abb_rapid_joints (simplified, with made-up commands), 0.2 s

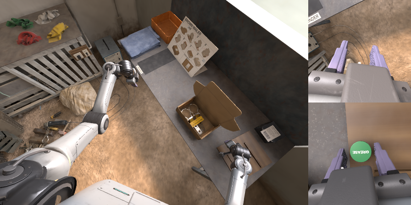R joints -8 15 15 80 -11 -55 39, 411 -489 826, 30 -24 -93, -63 -78 0, 58. L joints 28 10 9 68 -68 -80 -15, 590 299 987, 20 -4 -98, -93 -32 -18, 48. Torso joints 623. Base. Camera 213 19 1730, 34 12 -93, 34 -94 0
T_ROB_R: MoveAbsJ [-8.3,15.3,14.8,79.7,-11.2,-54.8,38.9], v10, fine, tool0;
T_ROB_R: g_MoveTo 58.5;
T_ROB_L: MoveAbsJ [28.4,9.9,9.3,67.7,-68.2,-80.4,-15.5], v10, fine, tool0;
T_ROB_L: g_MoveTo 48.2;
Set_torso [622.6];
Set_base [0.0,0.0,0.0];

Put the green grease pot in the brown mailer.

T_ROB_R: MoveAbsJ [-8.3,15.2,14.9,79.9,-11.3,-54.9,38.9], v10, fine, tool0;
T_ROB_R: g_MoveTo 29.5;
